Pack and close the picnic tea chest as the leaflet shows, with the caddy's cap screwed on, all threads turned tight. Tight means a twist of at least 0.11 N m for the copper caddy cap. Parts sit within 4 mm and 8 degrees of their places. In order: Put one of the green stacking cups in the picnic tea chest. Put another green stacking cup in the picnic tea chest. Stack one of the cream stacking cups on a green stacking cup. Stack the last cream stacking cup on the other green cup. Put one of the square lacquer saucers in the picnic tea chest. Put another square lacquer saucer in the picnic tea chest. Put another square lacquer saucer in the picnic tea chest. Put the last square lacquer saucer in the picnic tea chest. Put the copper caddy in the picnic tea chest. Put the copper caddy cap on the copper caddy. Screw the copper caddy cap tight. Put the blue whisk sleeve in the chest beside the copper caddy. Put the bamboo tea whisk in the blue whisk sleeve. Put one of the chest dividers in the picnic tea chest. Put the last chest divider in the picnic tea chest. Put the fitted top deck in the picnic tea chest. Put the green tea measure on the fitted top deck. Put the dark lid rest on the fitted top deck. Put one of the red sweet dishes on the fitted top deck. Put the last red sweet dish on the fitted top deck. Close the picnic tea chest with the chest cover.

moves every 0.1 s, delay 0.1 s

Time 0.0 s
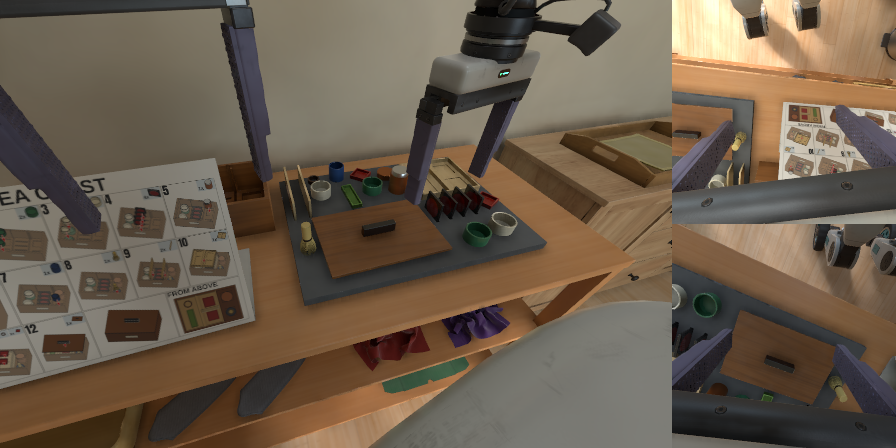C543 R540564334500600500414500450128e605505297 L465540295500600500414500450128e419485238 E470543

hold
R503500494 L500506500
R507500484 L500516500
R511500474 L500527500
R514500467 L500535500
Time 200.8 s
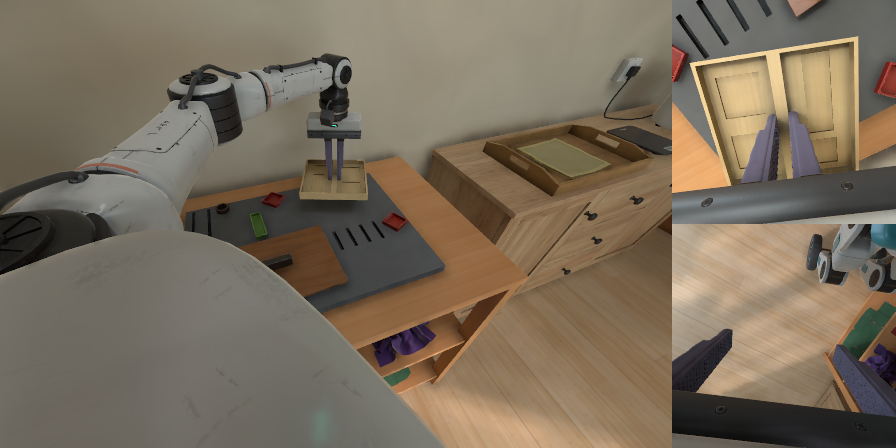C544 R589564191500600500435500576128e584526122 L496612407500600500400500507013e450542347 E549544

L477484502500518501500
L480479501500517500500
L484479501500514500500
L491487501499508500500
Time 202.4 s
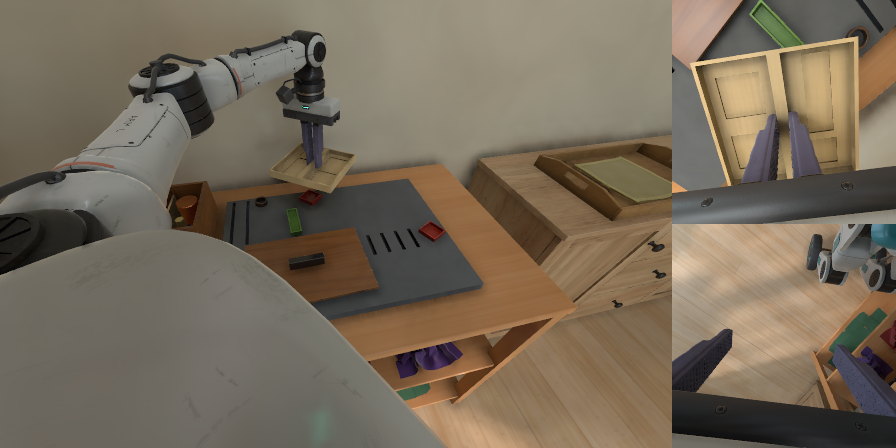C544 R589565191500600500435500576128e584526122 L483602408500600500409500541013e441539346 E549544

B500500574
B500500576
B500500577
B500500575
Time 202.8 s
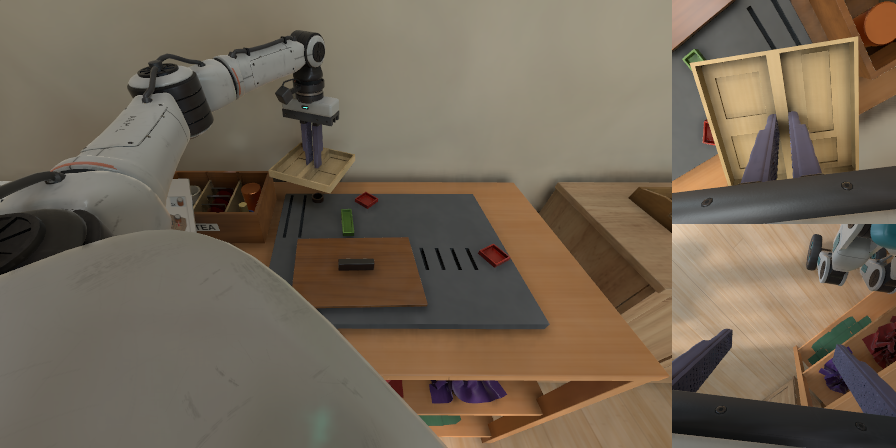C544 R589564191500600500435500576128e584525122 L483602408500600500409500541013e440539346 E549544

B500500572
B500500567
B500500561
B500500552
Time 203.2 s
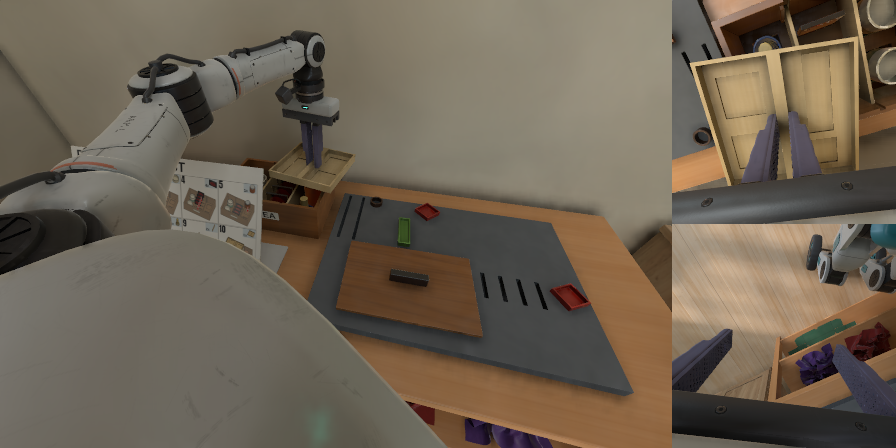C544 R589564191500600500435500576128e584525122 L483602408500600500409500541013e440539346 E549544

R500500499 L501499500 B500500543
B500500533
L501499500 B500500522
L501500500 B500500510
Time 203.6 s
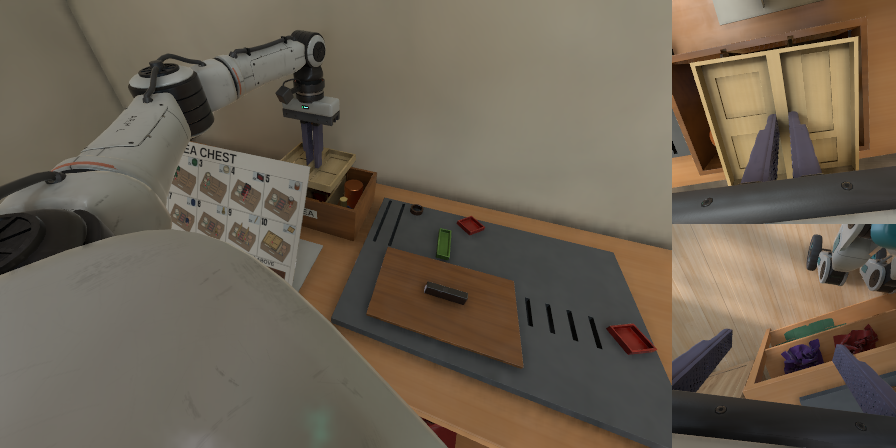C544 R589564191500600500435500576128e584526122 L483602408500600500409500541013e441539346 E549544

R500500499 L502500500
hold
hold
hold
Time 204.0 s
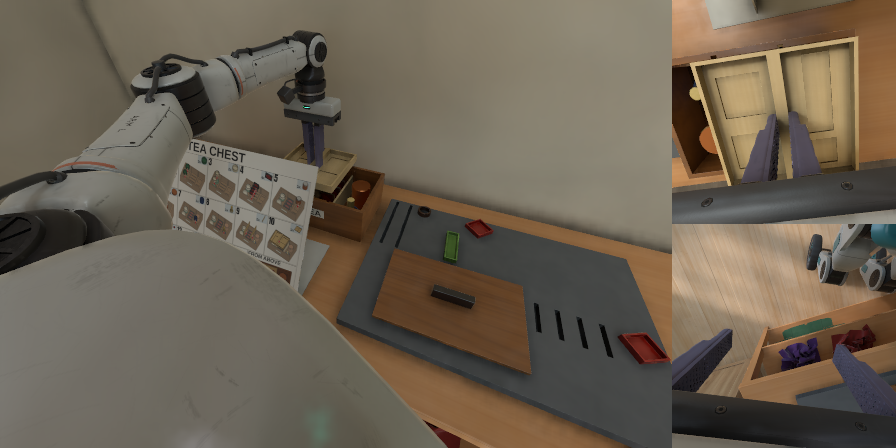C544 R589564191500600500435500576128e584526122 L484602408500600500409500541013e441539346 E549544

L497508501
L494515501
L495511501
L499503501
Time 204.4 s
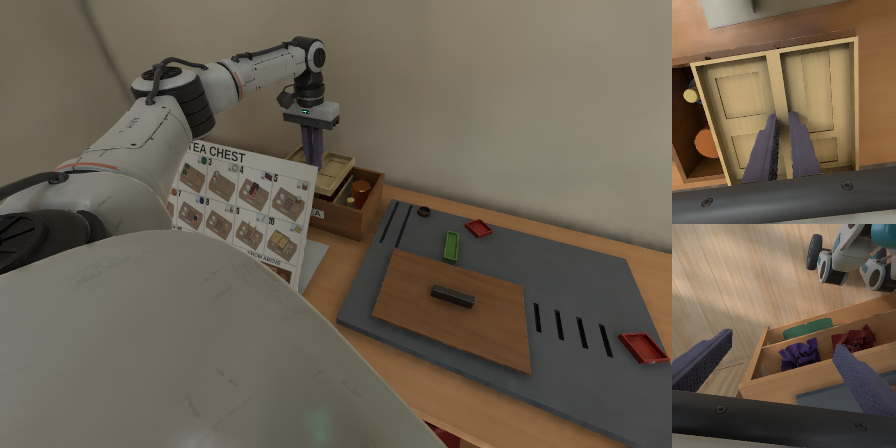C544 R589564191500600500435500576128e584526122 L482606408500600500409500541013e441540346 E549544

hold
hold
L501500500502500499500
L501501500504500498500
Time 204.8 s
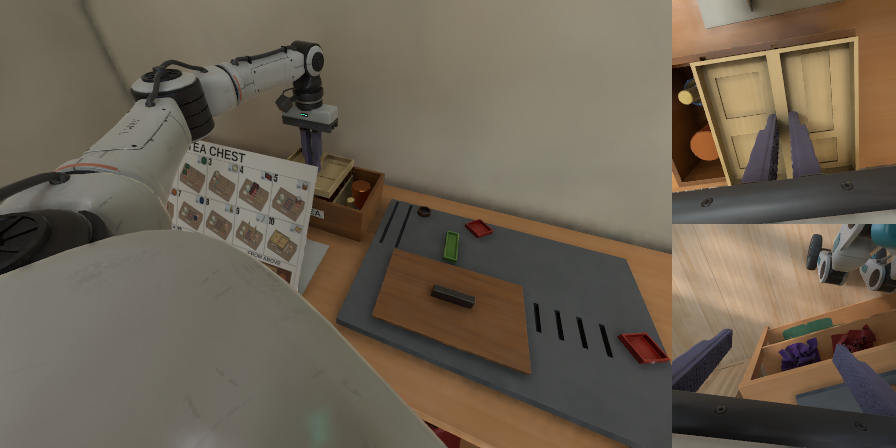C544 R589564191500600500435500576128e584526122 L482607408500600500409500541013e440541346 E549544

L500504500503500498500
L500506500
L500504499
L499501497
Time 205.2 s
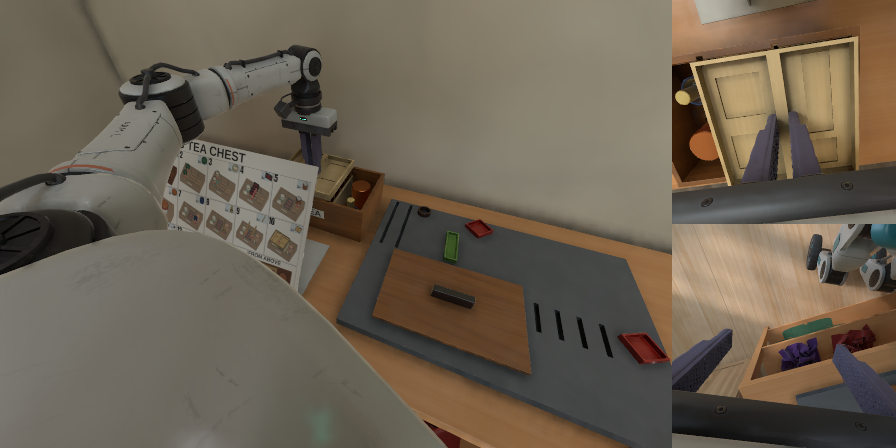C544 R589564191500600500435500576128e584526122 L483608409502600504409500541013e437541345 E549544

L499502498498500501500
L500503500496500502500
L501503500
hold
